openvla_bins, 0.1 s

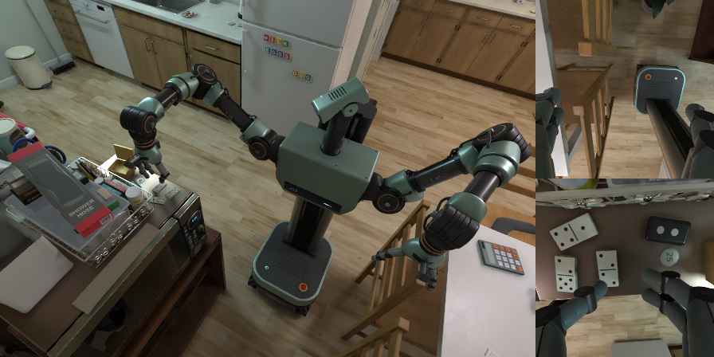R -384 -8 937, -11 65 75, -88 -42 23, 36, tips 0 -27 145, 12 26 146, -12 26 146. L 375 254 762, -8 65 76, -88 -39 25, 126, tips 0 75 145, 12 -74 147, -12 -74 147. Camera 775, 8 -65 -76

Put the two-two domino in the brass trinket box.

130 134 126 130 129 130 74 128 128 128 128 128 128 128 128 128 128 129 128 128 128 128 255 128 128 128 128 128 128 128 128 128
